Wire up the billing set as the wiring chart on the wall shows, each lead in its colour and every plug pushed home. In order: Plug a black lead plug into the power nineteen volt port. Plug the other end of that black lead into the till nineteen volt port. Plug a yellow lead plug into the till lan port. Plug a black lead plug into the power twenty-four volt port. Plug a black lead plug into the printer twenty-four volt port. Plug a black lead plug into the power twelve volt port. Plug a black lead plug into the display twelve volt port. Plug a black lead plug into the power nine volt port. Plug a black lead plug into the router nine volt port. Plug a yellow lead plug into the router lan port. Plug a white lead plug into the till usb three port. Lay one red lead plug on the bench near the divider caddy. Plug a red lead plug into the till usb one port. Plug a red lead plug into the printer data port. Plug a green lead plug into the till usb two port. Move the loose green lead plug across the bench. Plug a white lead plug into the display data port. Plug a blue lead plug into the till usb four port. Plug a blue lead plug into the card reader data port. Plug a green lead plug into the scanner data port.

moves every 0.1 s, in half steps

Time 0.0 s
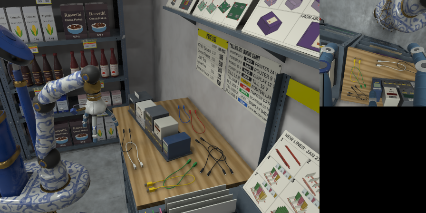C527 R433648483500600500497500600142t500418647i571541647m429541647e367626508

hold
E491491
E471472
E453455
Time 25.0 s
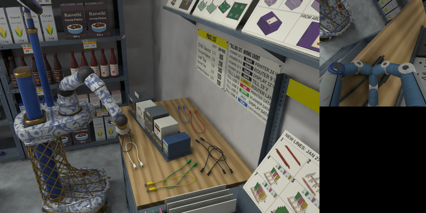C527 R437732605490576565580467550001t500491632i505503630m493506633e395622588

R502464501504504500500t500508495i492495494m511492491
R503454499504508500500t500506496i493496496m509493493
R504458500504516502500
R509466500504524502500t500507495
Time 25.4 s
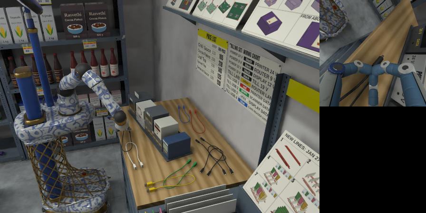C527 R437724605493574567582466546001t500491633i505503631m493506633e392617589

R512472499503528499500
R513476501500532500500
R513478501500534500500
R513478501501534498500
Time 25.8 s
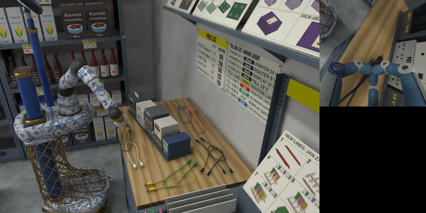C527 R441718605511574567591466523001t500491633i505503631m493506633e386611590

R513480500501536498500
R514482502502536501500
R514486502502536501500
R513492501500536500500
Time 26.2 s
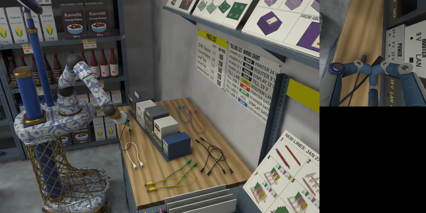C527 R444714605528573562594466497001t500491633i505503631m493506633e381605592

R513498501500536500500
R514502502501534498500m510493492
R515508500501534498500t500508495i492496494
R514512502500536500500e483494494
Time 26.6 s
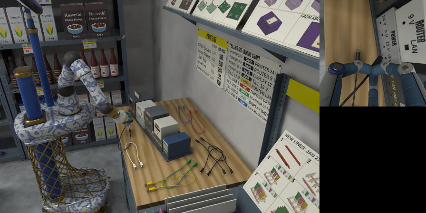C527 R448714605544573553590466472000t500491633i505503631m493506633e378602593

R514512502498536499500t500509494i491495493m511492490
R514512502498536499500t500510493i490495492m513491489
R514514502501534498500i489494491m513491488
R516518503501532498500
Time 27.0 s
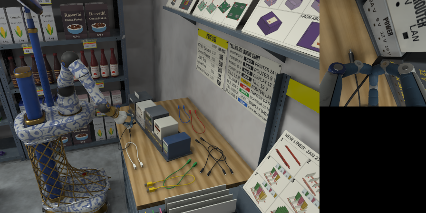C527 R451718606557573539579466449000t500491633i505503631m493506633e375602591

R521524503500528500500
R523530506500522500500
R522532510498512499500
R518528508
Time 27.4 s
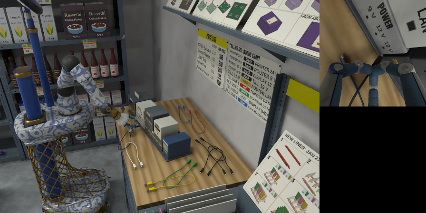C527 R456724607562573529570466437000t500491633i505503631m493506633e378607587

R511516505
Rt500509494i491495493m512491490
Rt500507495i493496495m510492492
hold
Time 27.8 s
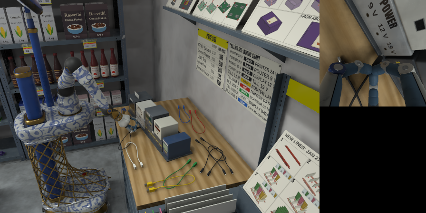C527 R457726608562573529570466437000t500491633i505503631m493506634e380608587

R502500501500502500500t500508494i491495493m511492490
R504500506501508503500t500510493i489494491m513491488
R506500511500514504500
R507500514499516506500
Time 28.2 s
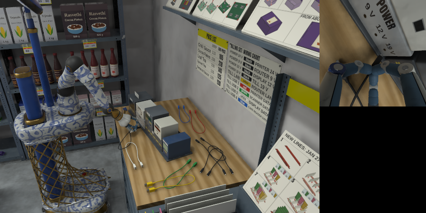C527 R458726608562574527568467434000t500491633i505503631m493506634e382607590

R508500512499516506500
R508500510498510504500
R510500507e507498510
R509498504
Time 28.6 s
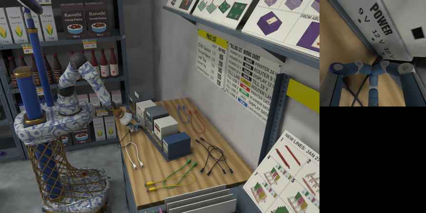C527 R459727611561576521563469429000t500491633i505503631m493506634e385606596

R509498504t500511492i488494490m514490487
R513500506500500500500t500512491i487493488m516489485
R515500507t500513490i485492487m517488484
Rt500514490m518488483
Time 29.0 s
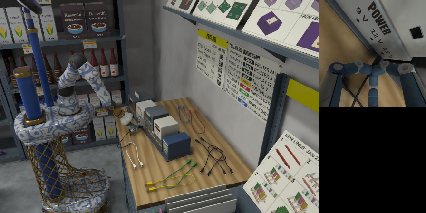C527 R460726611561577520563469428000t500491633i505503631m492506633e385606596

Ri485492487
hold
hold
hold
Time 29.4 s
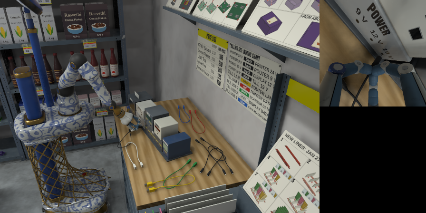C527 R460726611561577520563469429000t500491633i505503631m492506634e385606596

R500498504503502495500
R491496500503506488500
R496498498502506492500
R502498501t500511492i488494490m514490487
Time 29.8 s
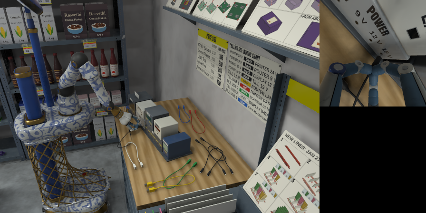C527 R460726611565573519559467426000t500491633i505503631m493506634e386605598

R507498503i489494491m514490488
R509500504
R513500506t500512491i487493489m516489486
R515500507t500513490i486492488m517488484
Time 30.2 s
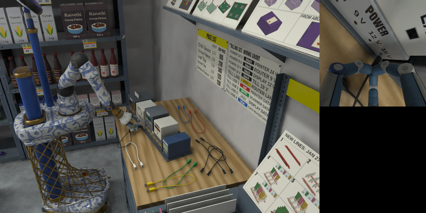C527 R460726611565573519558467426000t500491633i505503631m492506634e387605598

Rt500514489i485491486m519488482
hold
hold
R503504499501500494500
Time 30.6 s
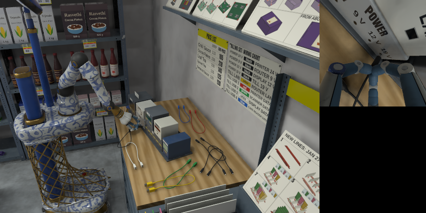C527 R460726611566573519558467426000t500491633i505503631m492506634e387605598

R496508494502500492500
R498508495503500495500
R503504499t500511492i488494491m515490487
R507500503i489494491m514490487
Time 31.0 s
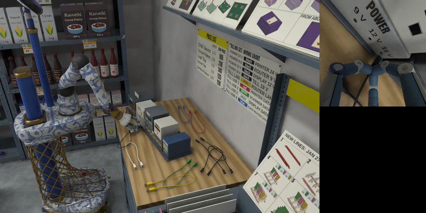C527 R460727611568570520557466425000t500491633i505503631m492506634e388607597

R510500507i488493490m515490487
R512500508t500513491i487493489m517489485
R515500507t500514490i485492487m518488483
R516500508t500514489i485491486m519488482
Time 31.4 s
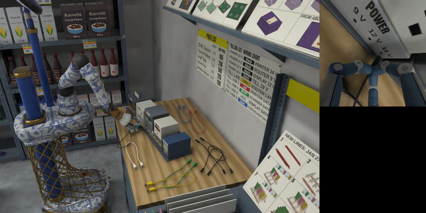C527 R460727611568571519557466425000t500491633i505503631m492506634e388607597

hold
R515500507
hold
R513498506
